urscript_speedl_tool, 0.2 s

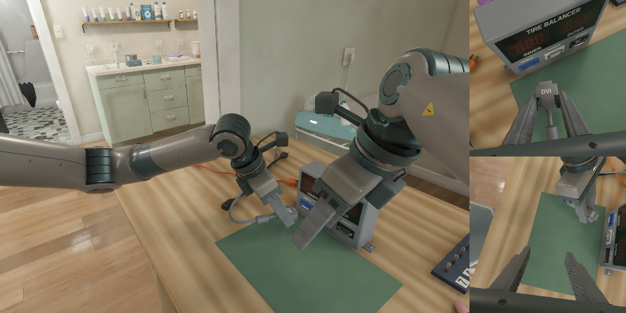R 123 309 341, -25 92 29, 76 0 65, 64. L 109 435 529, 47 87 13, 28 -1 -96, 39. Base. Camera 481, -1 46 89, 100 2 0

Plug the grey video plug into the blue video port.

speedl(in_tool([0.000, 0.000, 0.000, 0.00, 0.00, 0.00]), a=5) # right
rq_move(128) # right
speedl(in_tool([0.036, -0.016, 0.046, 0.34, 0.01, -0.57]), a=5) # left
rq_move(197) # left
set_base([0.000, 0.000, 0.00])
